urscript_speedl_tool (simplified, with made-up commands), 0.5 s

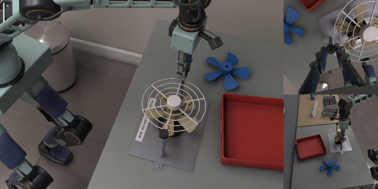R 126 868 704, 0 100 -1, -44 0 -90, 24. Base. Camera 1018, 0 82 58, 100 0 0

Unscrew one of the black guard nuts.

speedl(in_tool([0.000, 0.000, -0.001, 0.00, -0.01, -0.48]), a=5)
rq_move(227)
set_base([0.000, 0.000, 0.000])
